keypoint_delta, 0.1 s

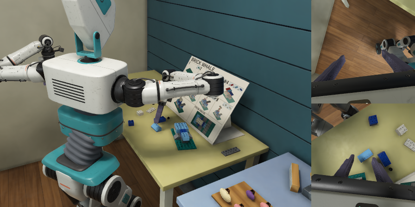R 23 709 1222, -21 98 4, 21 0 98, 61. L -585 595 1389, 0 100 0, 88 0 -48, 128. Base. Camera 1569, 1 45 89, 100 -1 0

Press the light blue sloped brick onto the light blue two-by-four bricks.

R494500512538504488496503491 L500500500 B500500500
